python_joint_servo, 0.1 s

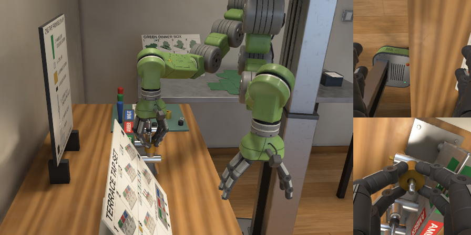R joints -58 51 2 50 134 129 161, 398 305 145, 0 0 -100, 87 50 -1, 8, tips 19 -12 145, 18 12 145, -18 14 146, -18 -16 146. L joints 85 -21 85 51 115 154 -143, 115 597 188, 0 0 -100, 99 13 0, 126, tips 18 74 147, 18 -74 147, -18 -74 147, -18 74 147. Torso joints 756. Base. Camera 278 1280 648, 4 -92 -39, -100 -6 4
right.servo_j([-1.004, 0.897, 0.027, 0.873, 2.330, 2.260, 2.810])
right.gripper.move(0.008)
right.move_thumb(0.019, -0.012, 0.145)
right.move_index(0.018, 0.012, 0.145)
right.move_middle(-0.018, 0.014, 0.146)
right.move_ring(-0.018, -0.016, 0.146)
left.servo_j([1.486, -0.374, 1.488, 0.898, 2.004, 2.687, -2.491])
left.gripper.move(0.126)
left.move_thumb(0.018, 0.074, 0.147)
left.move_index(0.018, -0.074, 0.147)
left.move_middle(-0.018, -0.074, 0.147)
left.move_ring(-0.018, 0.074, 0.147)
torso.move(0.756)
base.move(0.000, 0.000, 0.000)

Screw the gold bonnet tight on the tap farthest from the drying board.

right.servo_j([-1.003, 0.894, 0.030, 0.875, 2.325, 2.265, 2.802])
right.gripper.move(0.000)
right.move_thumb(0.019, -0.011, 0.145)
right.move_index(0.018, 0.010, 0.144)
right.move_middle(-0.018, 0.012, 0.145)
right.move_ring(-0.018, -0.014, 0.145)
left.servo_j([1.485, -0.375, 1.489, 0.899, 2.004, 2.687, -2.491])
